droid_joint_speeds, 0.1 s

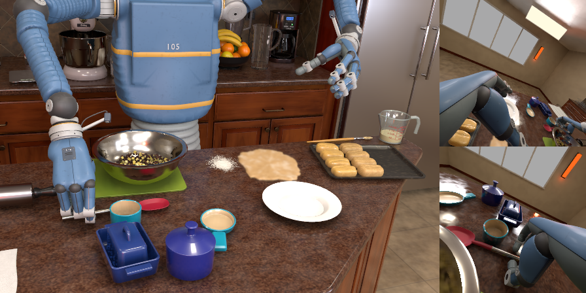R joints 96 37 48 62 98 22 -144, 905 -409 922, 1 12 -99, 100 -6 0, 14, tips 29 47 176, 31 103 178, 11 70 120, -19 65 107. L joints 151 51 -5 105 64 -32 -68, 697 375 1242, 15 -86 -49, -99 -14 -4, 154, tips 26 17 196, 37 -167 198, 7 -168 200, -22 -169 194. Torso joints 394. Camera 2064 -459 1643, -86 31 -40, 31 95 6

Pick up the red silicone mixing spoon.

[-0.03, 0.00, 0.01, -0.02, 0.01, -0.01, -0.03, 0.91, 0.000, 0.000, 0.000, 0.000, 0.000, 0.000, 0.000, 0.000, 0.000, 0.000, 0.000, 0.000, 0.00, 0.00, 0.00, 0.00, 0.00, 0.00, 0.00, 0.00, 0.000, 0.000, 0.000, 0.000, 0.000, 0.000, 0.000, 0.000, 0.000, 0.000, 0.000, 0.000, 0.000]
